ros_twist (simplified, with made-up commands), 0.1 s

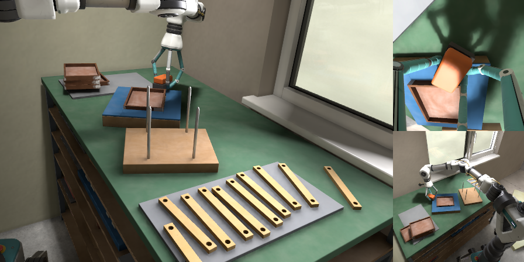R 448 -618 860, -13 13 -98, -66 -75 -1, 36, tips 0 -41 199, 5 15 194, -4 15 194. Base. Camera -809 -496 1290, 88 -18 -44, -16 -98 8

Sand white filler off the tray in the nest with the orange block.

twist: {linear: {x: -0.075, y: 0.006, z: -0.001}, angular: {x: 0.00, y: 0.00, z: 0.00}}
gripper: {position: 0.021}
thumb: {thumb_x: 0.000, thumb_y: 0.000, thumb_z: 0.000}
index: {index_x: 0.000, index_y: 0.000, index_z: 0.000}
middle: {middle_x: 0.000, middle_y: 0.000, middle_z: 0.000}
cmd_vel: {linear: {x: 0.000, y: 0.000}, angular: {z: 0.00}}
